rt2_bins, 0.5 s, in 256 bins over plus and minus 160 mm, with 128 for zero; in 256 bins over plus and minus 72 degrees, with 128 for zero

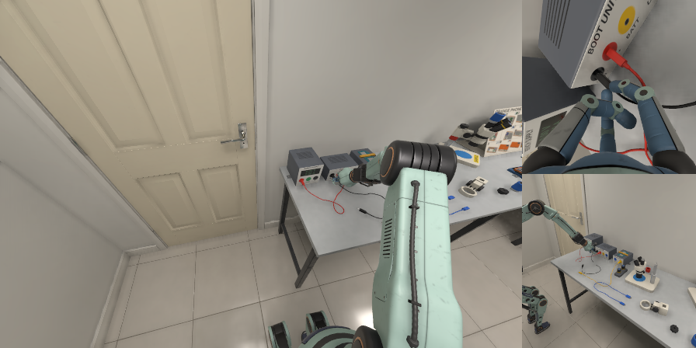R 604 -352 817, 65 0 -76, -76 1 -65, 14, tips 0 27 100, 9 4 146, -8 0 144. Base. Camera 52 192 1498, 70 -16 -70, -22 -98 0

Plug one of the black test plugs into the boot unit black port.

0 121 128 128 128 128 128 239 128 128 128 128 128 128 128 128 128 128 128 128
